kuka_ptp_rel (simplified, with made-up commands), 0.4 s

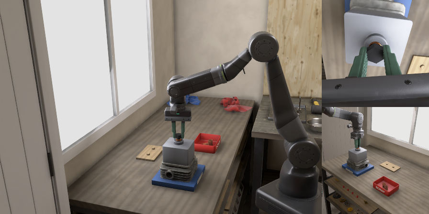R joints -45 29 80 0 70 -92, 453 303 207, 0 0 -100, 68 73 0, 25. Torso joints 438. Base. Camera -633 1105 785, 79 -52 -31, -56 -83 -4

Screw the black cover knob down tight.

PTP_REL {A1 -0.01, A2 0.01, A3 0.02, A4 -0.03, A5 0.04, A6 44.65}
GRIP(0.3)
